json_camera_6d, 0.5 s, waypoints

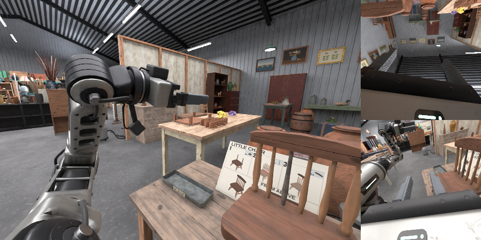R 306 125 32, -61 -8 79, 79 -14 60, 42. L 15 -72 347, 75 -6 66, -62 -42 66, 110. Base. Head 51 11. Camera 1155, 0 -98 -19
{"right": {"position": [0.306, 0.125, 0.032], "rotation": [-0.060, -0.987, -0.146, 0.788, -0.136, 0.601], "gripper": 0.042}, "left": {"position": [0.015, -0.072, 0.347], "rotation": [-0.238, 0.907, 0.346, -0.622, -0.416, 0.663], "gripper": 0.110}, "base": [0.000, 0.000, 0.000], "head": [0.896, 0.190]}

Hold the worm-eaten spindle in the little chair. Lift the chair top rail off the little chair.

{"right": {"position": [0.306, 0.125, 0.031], "rotation": [-0.059, -0.987, -0.147, 0.788, -0.137, 0.600], "gripper": 0.042}, "left": {"position": [0.015, -0.073, 0.347], "rotation": [-0.238, 0.907, 0.346, -0.622, -0.416, 0.663], "gripper": 0.110}, "base": [0.096, 0.010, 0.193], "head": [0.896, 0.190]}
